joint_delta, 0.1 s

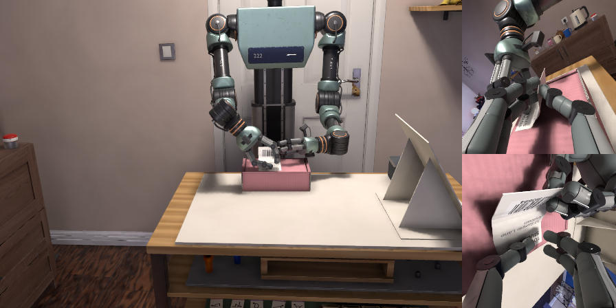R joints 27 -5 73 39 -89 -80, 586 -40 105, 12 69 -72, 3 72 70, 12, tips 0 -15 146, 12 14 146, -12 14 146. L joints 10 -4 71 88 -75 -47, 520 -23 127, 24 -97 -1, -78 -19 -60, 0, tips 0 7 145, 12 -6 146, -12 -3 146. Torso joints 772. Base. Camera 1951 -109 592, -95 -5 -32, -4 100 -3

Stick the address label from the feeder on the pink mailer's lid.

R500501488501509492501t500499500i500501500m500500500 L501500499500500500500t500487493i500509495m500511495 B500500500
